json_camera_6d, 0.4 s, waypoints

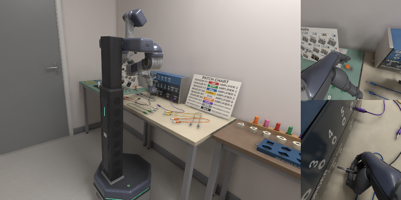R 34 -61 1717, -5 56 82, 55 71 -45, 1, tips 17 36 106, 19 59 107, 7 45 63, -10 44 55, -22 42 51. L -166 -328 1793, 30 95 4, -21 11 -97, 96, tips 15 12 123, 21 -106 124, 4 -106 125, -13 -107 122, -28 -104 102. Base. Camera 496, 6 -95 -30
{"right": {"position": [0.034, -0.061, 1.717], "rotation": [0.837, -0.428, 0.340, 0.545, 0.706, -0.452], "gripper": 0.001, "thumb": [0.017, 0.036, 0.106], "index": [0.019, 0.059, 0.107], "middle": [0.007, 0.045, 0.063], "ring": [-0.010, 0.044, 0.055], "little": [-0.022, 0.042, 0.051]}, "left": {"position": [-0.166, -0.328, 1.793], "rotation": [0.929, -0.286, -0.236, -0.211, 0.113, -0.971], "gripper": 0.096, "thumb": [0.015, 0.012, 0.123], "index": [0.021, -0.106, 0.124], "middle": [0.004, -0.106, 0.125], "ring": [-0.013, -0.107, 0.122], "little": [-0.028, -0.104, 0.102]}, "base": [0.000, 0.000, 0.000]}

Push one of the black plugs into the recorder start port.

{"right": {"position": [0.040, -0.062, 1.719], "rotation": [0.839, -0.422, 0.344, 0.542, 0.705, -0.457], "gripper": 0.000, "thumb": [0.019, 0.045, 0.102], "index": [0.020, 0.050, 0.103], "middle": [0.007, 0.045, 0.063], "ring": [-0.010, 0.044, 0.056], "little": [-0.021, 0.040, 0.052]}, "left": {"position": [-0.166, -0.328, 1.793], "rotation": [0.929, -0.286, -0.236, -0.212, 0.113, -0.971], "gripper": 0.096, "thumb": [0.015, 0.012, 0.123], "index": [0.021, -0.106, 0.124], "middle": [0.004, -0.106, 0.125], "ring": [-0.013, -0.107, 0.122], "little": [-0.028, -0.104, 0.102]}, "base": [0.000, 0.000, 0.000]}
